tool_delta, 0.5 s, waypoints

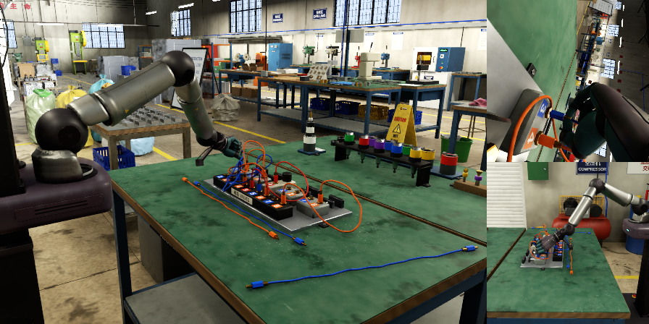R 0 424 1537, 80 56 21, -25 -1 97, 0, tips 18 39 107, 18 56 110, 7 45 62, -10 43 56, -22 42 51. Base. Camera 510, 0 27 96, 100 0 0

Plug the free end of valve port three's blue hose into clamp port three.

R516498507500502498500t504526479i507472476m500500500r500500499l500500499 B500500500
